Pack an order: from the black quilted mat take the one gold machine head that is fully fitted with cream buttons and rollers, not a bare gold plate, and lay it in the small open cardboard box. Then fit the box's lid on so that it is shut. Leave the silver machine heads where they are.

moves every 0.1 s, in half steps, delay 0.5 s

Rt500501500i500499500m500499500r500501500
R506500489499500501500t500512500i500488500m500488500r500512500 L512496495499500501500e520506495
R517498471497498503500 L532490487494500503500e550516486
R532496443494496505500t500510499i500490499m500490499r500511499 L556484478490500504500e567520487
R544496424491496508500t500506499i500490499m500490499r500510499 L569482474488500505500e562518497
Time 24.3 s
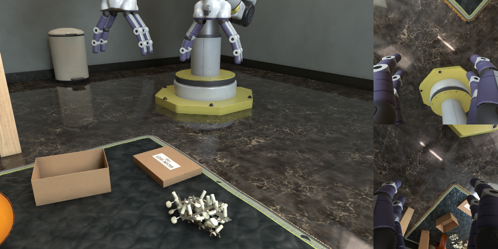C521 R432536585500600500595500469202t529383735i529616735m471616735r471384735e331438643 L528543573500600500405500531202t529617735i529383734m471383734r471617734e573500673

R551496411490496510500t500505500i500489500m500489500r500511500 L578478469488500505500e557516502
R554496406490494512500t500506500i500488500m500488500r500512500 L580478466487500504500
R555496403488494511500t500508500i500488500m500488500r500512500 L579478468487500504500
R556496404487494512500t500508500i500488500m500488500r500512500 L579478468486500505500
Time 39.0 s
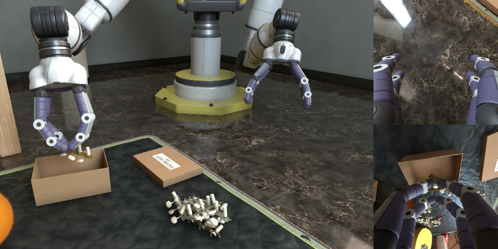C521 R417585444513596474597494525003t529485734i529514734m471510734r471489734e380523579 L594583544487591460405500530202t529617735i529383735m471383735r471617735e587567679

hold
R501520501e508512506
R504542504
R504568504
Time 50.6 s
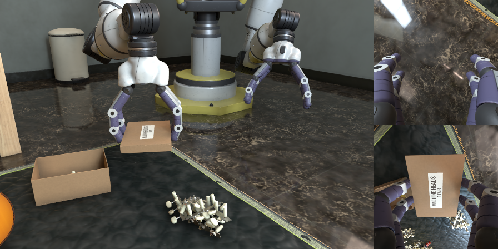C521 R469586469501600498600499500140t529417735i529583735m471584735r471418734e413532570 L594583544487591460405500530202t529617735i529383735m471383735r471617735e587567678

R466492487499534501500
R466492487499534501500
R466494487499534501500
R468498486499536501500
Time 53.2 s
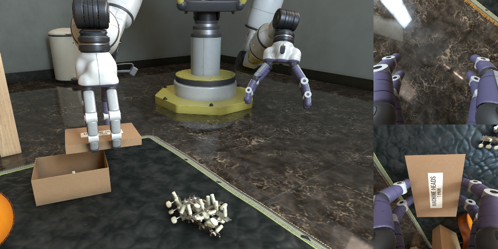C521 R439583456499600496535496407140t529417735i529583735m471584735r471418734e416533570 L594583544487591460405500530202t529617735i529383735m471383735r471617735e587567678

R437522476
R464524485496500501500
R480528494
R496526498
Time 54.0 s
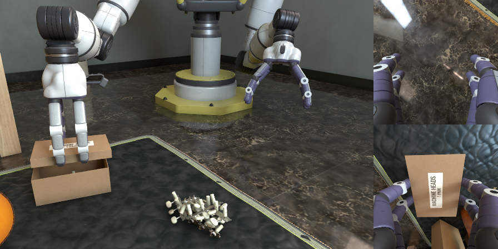C521 R418590448499600494535495406140t529417735i529583735m471584735r471418734e408528568 L594583544487591460405500530202t529617735i529383735m471383735r471617735e587567678

R497504491
R495500488
R495502488
R495506491503500500500
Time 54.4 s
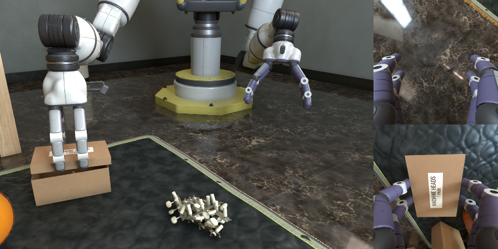C521 R418594448498600493535494406140t529417735i529583735m471583735r471418734e408530570 L594583544487591460405500530202t529617735i529383735m471383735r471617735e587567678

R497512494507500499500
R499514496509500497500
R499516496509500497500
R500514497506500500500
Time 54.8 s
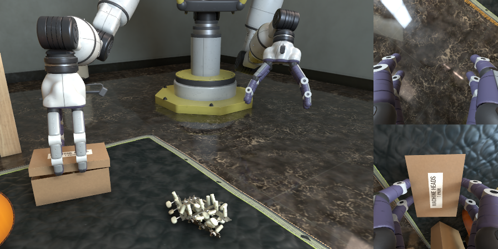C521 R417595445498600493535494406140t529417735i529583735m471583735r471418734e409528568 L594583544487591460405500530202t529617735i529383735m471383735r471617735e587567678

R501510499503500500500
hold
hold
hold
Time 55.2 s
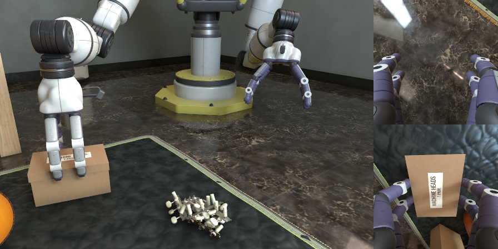C521 R417598445499600498535499406140t529417735i529583735m471583735r471418734e411525564 L594583544487591460405500530202t529617735i529383735m471383735r471617735e587567678

R500500500
hold
hold
R500506500t500513500i500479500m500479500r500523500
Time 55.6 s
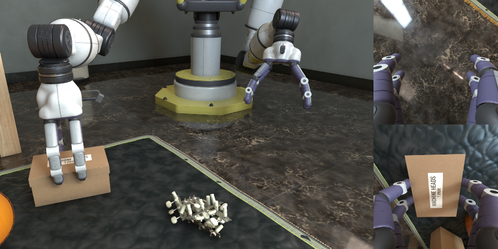C521 R417599445500600501535501406140t529417735i529583735m471583735r471418734e412523562 L594583544487591460405500530202t529617735i529383735m471383735r471617735e587567678

R500514500t500519500i500472500m500471500r500531499
R500520503i500471500m500470500r500532499
R500518500t500519500i500470500
R500520500
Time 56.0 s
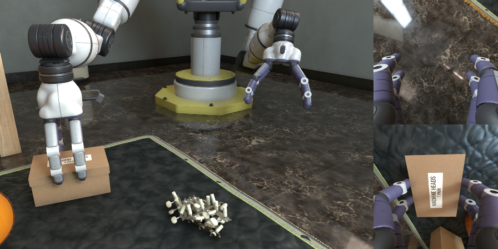C521 R417599445500600500535500406140t529417735i529583735m471583735r471418734e412523562 L594583544487591460405500530202t529617735i529383735m471383735r471617735e587567678

R501524501
R500528503m500470499
R500530503
hold
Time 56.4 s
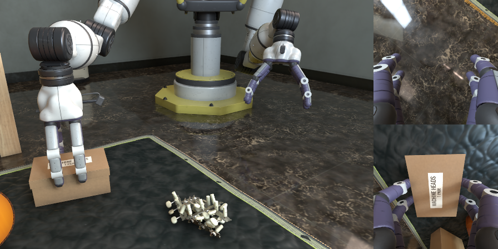C521 R417601445500600500535500406139t529418735i529583735m471583735r471418734e412523562 L594583544487591460405500530202t529617735i529383735m471383735r471617735e587567678

hold
R500520503
R500512503
R500504503
R500498503
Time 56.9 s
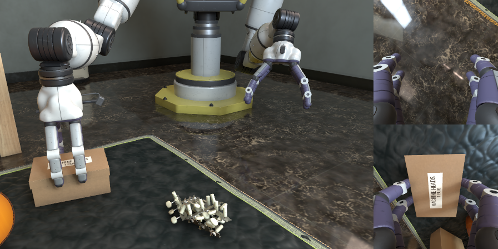C521 R417602445500600501535501406139t529417735i529582735m471582734r471417734e413523562 L594583545487591460405500530202t529617735i529383735m471383735r471617735e587567679

R501494501
R500490500
R500488500
hold
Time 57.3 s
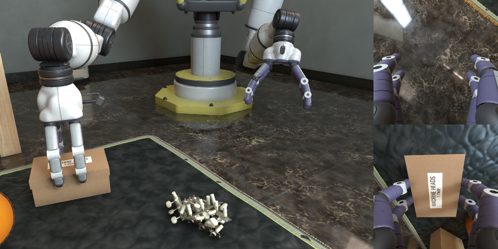C521 R417601445500600501535501406139t529417735i529582735m471582734r471418734e412523562 L594583545487591460405500530202t529617735i529383735m471383735r471617735e587567679

R500498500
hold
hold
hold
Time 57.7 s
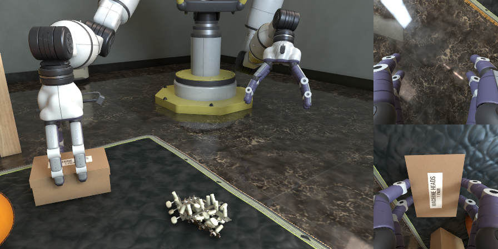C521 R417600445500600500535500406139t529417735i529582735m471582734r471418734e412523562 L594583544487591460405500530202t529617735i529383735m471383735r471617735e587567678

hold
R500506500
R500512500
R501514501
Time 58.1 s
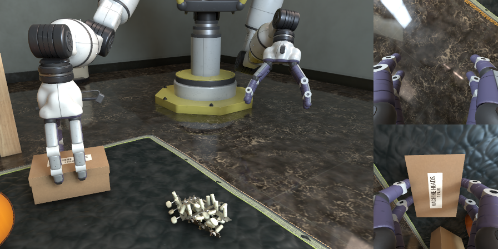C521 R417599445500600500535500406139t529417735i529582735m471582734r471418734e412523562 L594583544487591460405500530202t529617735i529383735m471383735r471617735e587567678

R500510500
hold
hold
Rt500515500i500478500m500478500r500524500
Rt500505500i500493500m500492500r500508500
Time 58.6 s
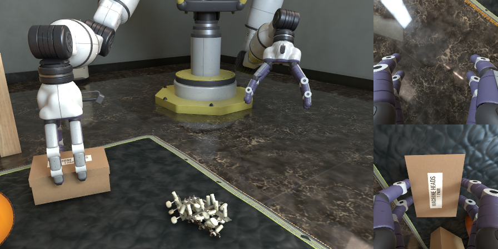C521 R417601445500600501535501406139t529417735i529582735m471582734r471418734e412523562 L594583544487591460405500530202t529617735i529383735m471383735r471617735e587567678

Rt500499500i500501500m500501500r500499500
Rt500497500i500503500m500503500r500497500
Rt500495500i500505500m500505500r500496500
Rt500488500i500512500m500511500r500489500
Rt500492500i500509500m500509500r500491500
Rt500497500i500505500m500505500r500495500
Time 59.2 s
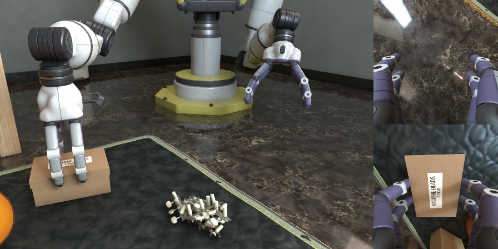C521 R417601445500600501535501406142t529416734i529583735m471583734r471416734e412523562 L594583544487591460405500530202t529617735i529383735m471383735r471617735e587567678

hold
hold
hold
hold
R500498500
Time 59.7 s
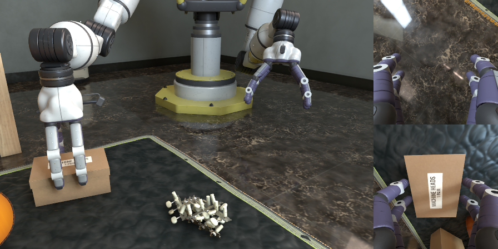C521 R417602445500600500535500406163t529405735i529594735m471594734r471406734e412523562 L594583544487591460405500530202t529617735i529383735m471383735r471617735e587567678

R500480500
R500458503
R501442507
R502438520
R507440546
R509438568
R510442581
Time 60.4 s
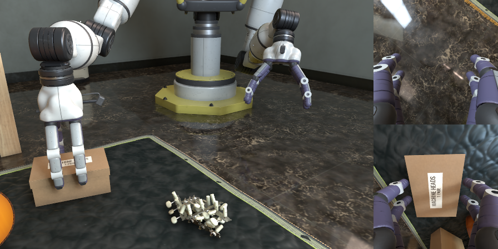C521 R417599445500600500535500406162t529406735i529594735m471594734r471406734e411523562 L594583544487591460405500530202t529617735i529383735m471383735r471617735e587567678

R508446580e487532539
R506460562e492518524
R505472544e477498510
R503488521e477486496
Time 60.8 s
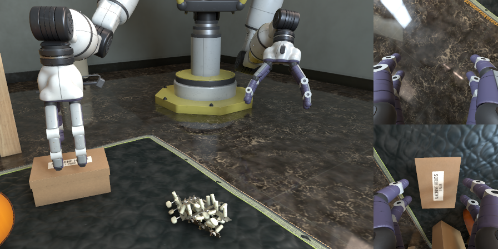C521 R418586451499600499535499406162t529406735i529594735m471594734r471406734e407528568 L594583544487591460405500530202t529617735i529383735m471383735r471617735e587567679

Re490488490
hold
hold
hold
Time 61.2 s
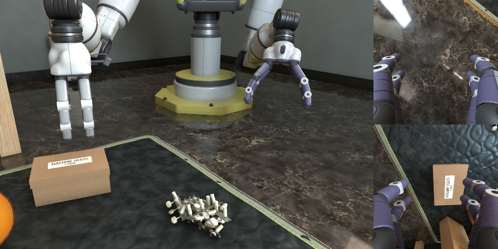C521 R419576464499600497535497406162t529406735i529594735m471594734r471406734e404534576 L594583544487590459405500530202t529617735i529383735m471383735r471617735e587567678

hold
hold
hold
hold
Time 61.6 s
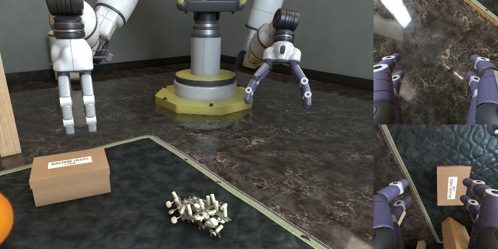C521 R420575467499600500535500406162t529406735i529594735m471594734r471406734e401533576 L594583545487591460405500530202t529617735i529383735m471383735r471617735e587567679

hold
hold
hold
hold
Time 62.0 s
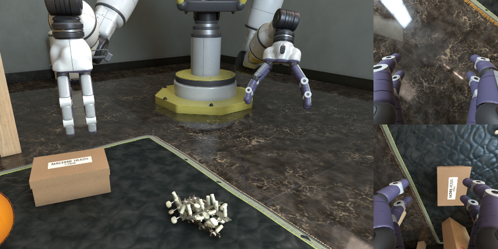C521 R420574467500600500535500406162t529406735i529594735m471594734r471406734e401532575 L594583544487591460405500530202t529617735i529383735m471383735r471617735e587567678

hold
hold
hold
hold
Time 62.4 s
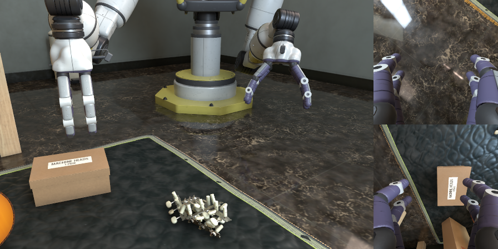C521 R420574467500600500535500406162t529406735i529594735m471594734r471406734e401532575 L594583544487591460405500530202t529617735i529383735m471383735r471617735e587567678

hold
hold
hold
hold
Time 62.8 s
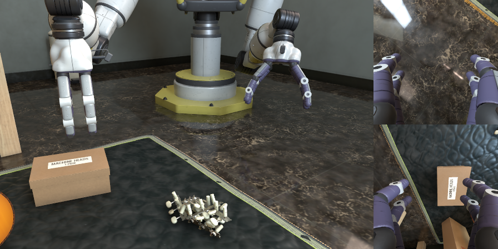C521 R420574467500600500535500406162t529406735i529594735m471594734r471406734e401532575 L594583544487591460405500530202t529617735i529383735m471383735r471617735e587567678

done
